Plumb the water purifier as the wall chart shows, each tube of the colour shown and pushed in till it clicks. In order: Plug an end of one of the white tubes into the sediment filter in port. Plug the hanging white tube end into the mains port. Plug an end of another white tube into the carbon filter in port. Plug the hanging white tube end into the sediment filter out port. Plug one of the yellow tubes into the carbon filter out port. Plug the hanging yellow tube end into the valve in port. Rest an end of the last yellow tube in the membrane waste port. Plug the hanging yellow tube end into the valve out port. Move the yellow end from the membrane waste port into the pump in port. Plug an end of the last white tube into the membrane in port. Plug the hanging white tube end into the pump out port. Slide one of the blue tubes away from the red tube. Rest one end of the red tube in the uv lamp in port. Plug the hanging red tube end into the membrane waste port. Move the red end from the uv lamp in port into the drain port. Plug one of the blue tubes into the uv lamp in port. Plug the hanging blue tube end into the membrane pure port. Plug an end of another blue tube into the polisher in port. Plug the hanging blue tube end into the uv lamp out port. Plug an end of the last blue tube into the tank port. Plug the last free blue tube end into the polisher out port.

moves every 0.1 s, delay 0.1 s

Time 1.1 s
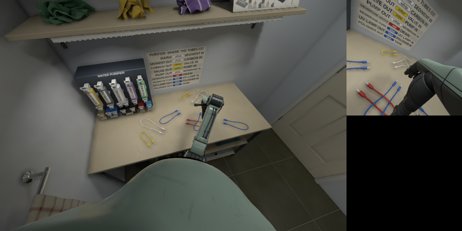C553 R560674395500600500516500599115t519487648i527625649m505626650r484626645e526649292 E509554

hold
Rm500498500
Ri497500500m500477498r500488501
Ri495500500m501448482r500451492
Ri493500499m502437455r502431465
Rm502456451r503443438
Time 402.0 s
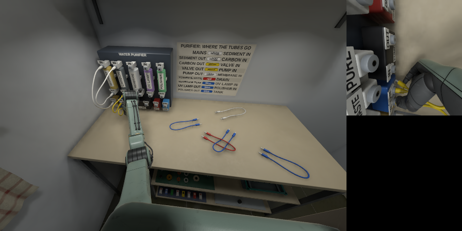C543 R415637428432529567525595484025t519526648i520587650m508553590r487548579e466620314 E416543

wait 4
R501499499t500504500i500498500
R502498499t500505500i500496500
R503497499t500505500
R504497498t500504500i500496500
R504498498t500503500i500496500
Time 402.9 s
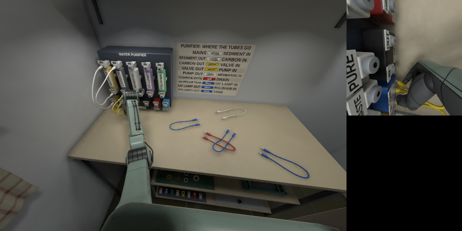C543 R416636428432529567525595484019t520530648i520584650m508553589r487548579e466620314 E416543

R503498498t500503500i500496500
R503497498t500503500i500496500
R503497498t499504500i500496500
R503498498t500504500i501495500
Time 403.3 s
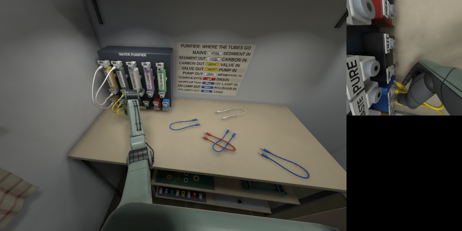C543 R417635427432529567525595484013t520534649i520580650m508553589r487548579e467621314 E416543

R503499498t500504500i501495500
R501499499t500504500i500495500
R500499500t500504500i500495500
Rt500504500i501495500
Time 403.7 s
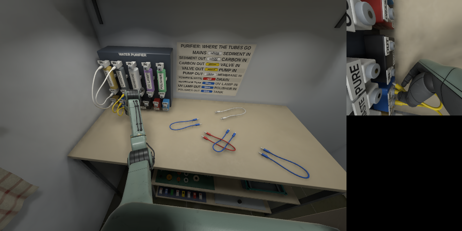C543 R418634427432529567525595483005t520539649i521574650m508553589r487548579e467621313 E416543

Rt500504500i501495500
Rt500500499i500499500
Rt500509497i501490496m500500498r500500499
Rt502519493i503481492m500500496r500500496
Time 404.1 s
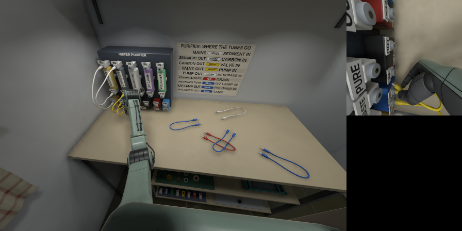C543 R418634427432529567525595484001t520541649i522571651m508553589r487548579e467621314 E416543

Rt503526490i505476489
Ri504478490m500500496r500500496
Ri500477490m500500496r500500497
Rt506523491m500500496r500500497
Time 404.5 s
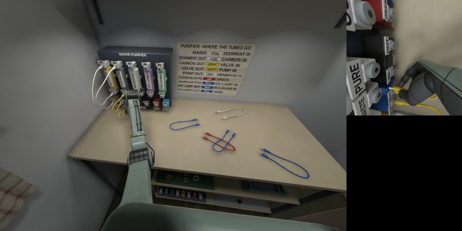C543 R418634427432529567525595484000t516544647i525567649m508553584r487548575e467621314 E416543

Rt509524491i503478491m500500496r500501497
Rt508517494i502485494m500500496r500501497
Rt507510497i501492497r500501497
Rm500500497r500501497
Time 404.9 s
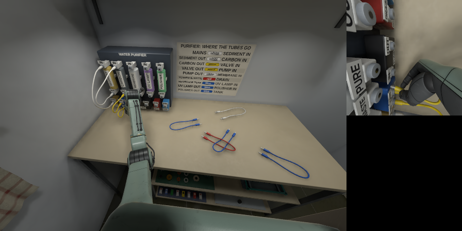C543 R418634427432529567525595484000t517543648i522568649m508553580r487549571e467621314 E416543

Rt505513496i502488496m500501497
Rt504515495i503485494r500501498
Rt501510497i501490497r500502499
Rt500504499i500495499m500500502r500501501
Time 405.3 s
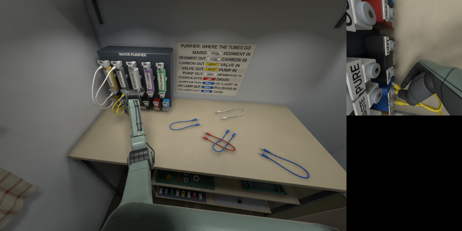C543 R418634427432529567525595484000t521544648i522569650m508554576r486550568e467621313 E416543

R500500498t501503499i500496499m500499504r500499504
R501500494m500499505r500498505
R503500490t501505499m500499504r500499504
R506500487501498500500t500504499m500500503
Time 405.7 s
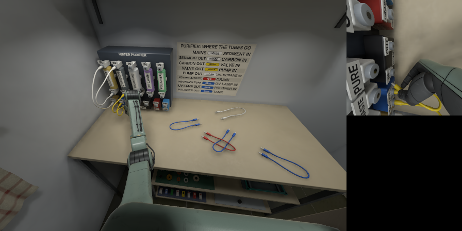C543 R419634425432529567525595484000t522544648i522568650m508553580r487550571e468622313 E416543

R511501486503495500500t498502499i500497499m500500502r500500502
R516503490506493500500t498502499
R517503494507492500500t498497502i500503502m500500507r500499506
Rt499498502i500501502
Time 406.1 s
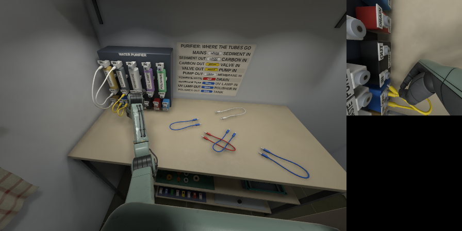C543 R423635420428526564526596490000t521547647i522564648m508553583r487550574e471629308 E416543

Rt499500501i500499501
Rt499504500i500495500
R500500500
Rt500504501
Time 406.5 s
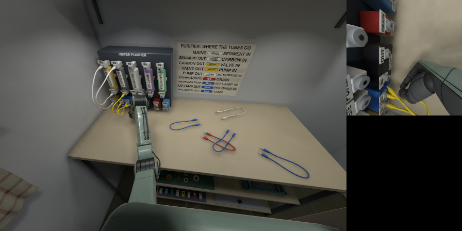C543 R425635419425524562526596494000t520547648i522565651m508553589r487549579e473631307 E416543

R500500500t501507498i502490497m500500499r500500499
Rt501509497i502489497m500500496r500500496
Rt500503499i500497499
Rt500504499i500497499m500500497
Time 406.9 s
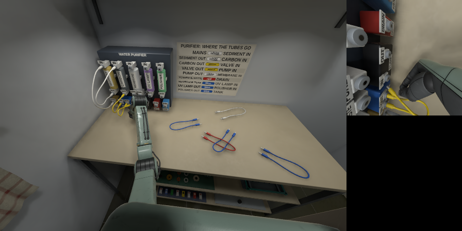C543 R425635419425524562526596494000t519548649i523562650m508553587r487549577e473631307 E416543

Rm500500498r500500498
Rt501504498m500500498r500501498
Rm500500498
R499499501i501497499
R494499506498503500500t500496500i500504501m500500501r500499501
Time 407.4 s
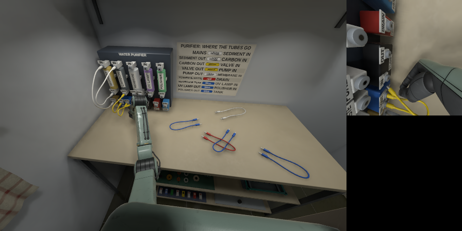C543 R425635419425524562526596494000t519548648i522563651m508553583r487550574e473631307 E416543

R488499510495506500500t500484501i498517501m500500505r500499504
R485499512494507499500t500478500i497524500m500500506r500499506
R487500511495506499500i498519499
R493499507497504500500i499510499
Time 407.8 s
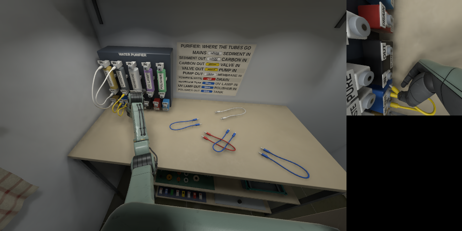C543 R420635424430529566526595486018t519530649i520582651m508553588r487548579e468623312 E416543

hold
hold
R500500499
hold
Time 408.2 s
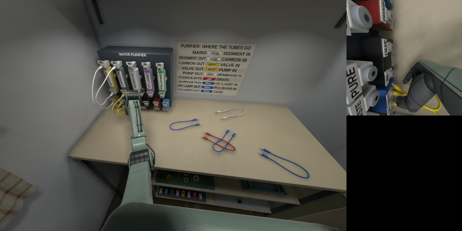C543 R419635425432530567525595483026t519525648i520587650m508553589r487548580e468623313 E416543

hold
hold
hold
R502501503497501504500t500502501i500497500
R503502507494501508500t500505501i500494500
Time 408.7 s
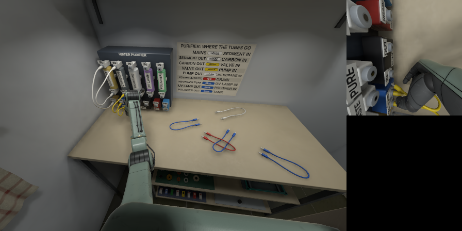C543 R419635425432530567525595483026t519525648i520587650m508553589r487548580e468623313 E416543

R501502508494501508500t500505500i500494500
R498502506495501506500t500502499i500498499
R495501503t501508498i501492498m500500499r500500499
R494502502499500501500t500501500i500499500m500500501r500500499
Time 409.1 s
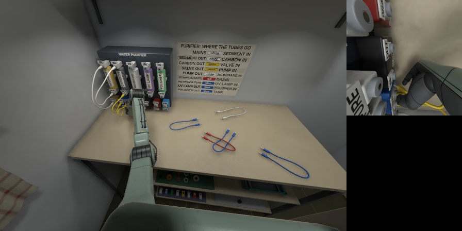C543 R419636428430528566514596475018t519530648i520581650m508553589r487548580e470618316 E416543

R496501501t500501500i500499500r500500499
Rt500508498i501492498m500500498r500500498
Rt500499500i500502500m499500500r500500501
Rt500502500i500499500m499500500r500500501
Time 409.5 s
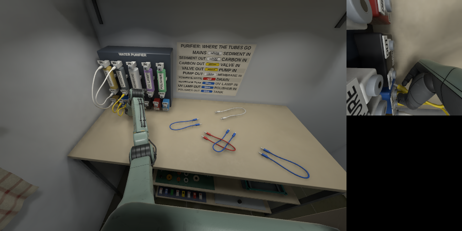C543 R418636429430528566514596474008t520537647i521575649m508553588r487548578e469617317 E416543

Rt500495502i499506502m500500501
hold
hold
hold
Rt500504500i500497500
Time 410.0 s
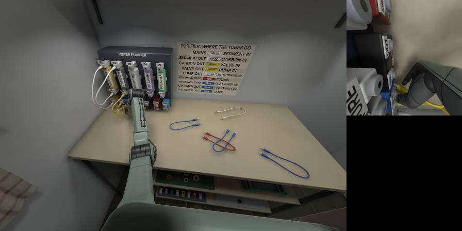C543 R418636429430528566514596474016t520532649i520581651m508553589r487548579e469617317 E416543

Rt500507500i501494500
Rt500507500i501494500
Rt500506500i501494500
Rt499505500i500494500
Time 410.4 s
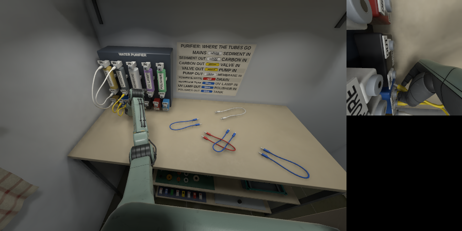C543 R418636429430528566514596474005t520539649i521574651m508553589r487548579e469617317 E416543

Rt499505500i500494500
Rt500501500
Rt501510496i502490496m500500499r500500499
Rt502520493i503480492m500500496r500500497
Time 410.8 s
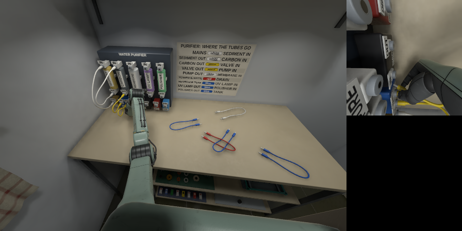C543 R418636429430528566514596474001t519541649i521570651m508553589r487548579e469617317 E416543

Rt503528489i505474488r500500496
Ri505475489m500500496
Rt504523491i504478491m500500496r500500497
Rt503516495i502486495m500500496r500500497
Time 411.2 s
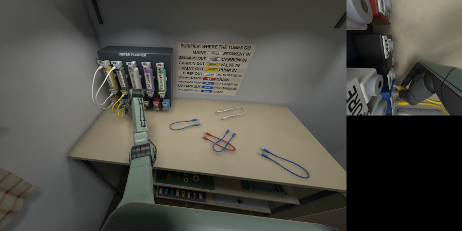C543 R418636429430528566514596474000t518543648i522568650m508553584r487548575e469617317 E416543

Rt503511497i502489497m500500496r500500497
Rm500500496r500501497
Rr500501497
Rt502512496m500500497r500501497
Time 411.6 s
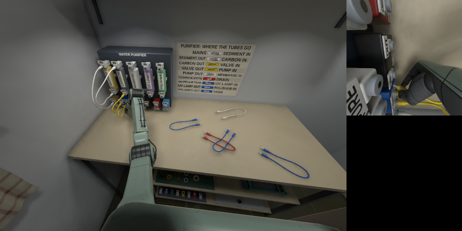C543 R418636429430528566514596474000t519542649i522569650m508553579r487549571e469617317 E416543

hold
Rm500501498r500501498
hold
hold
R501500496t503514496i502486495r500501499
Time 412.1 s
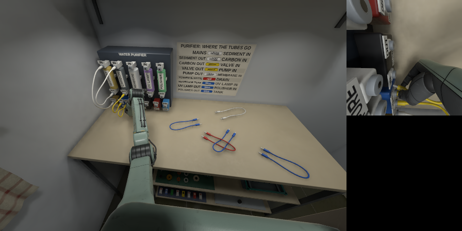C543 R418636429430528566514596474000t519542648i522569650m508554576r487551568e469617317 E416543

R502500492t503515496
R504500487501499500500
R507500485502497500500t503515495
R513500488504494501500
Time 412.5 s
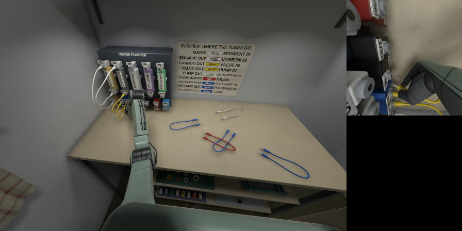C543 R419636425429527565514596475000t520542649i522569650m508554576r487551567e470621314 E416543

R519500492506490502500
R522500495508488503500
R522500496508488502500
R517500496506490501500
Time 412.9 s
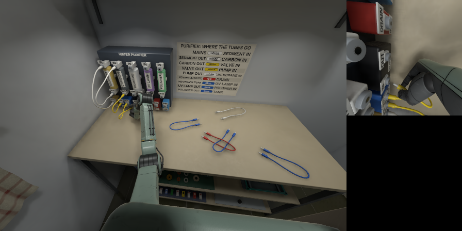C543 R428636421418518555514598488000t521543648i522568650m508554576r487551567e479628310 E416543

R511499498505493501500
R506500499503496501500t500509497i502491496
hold
hold
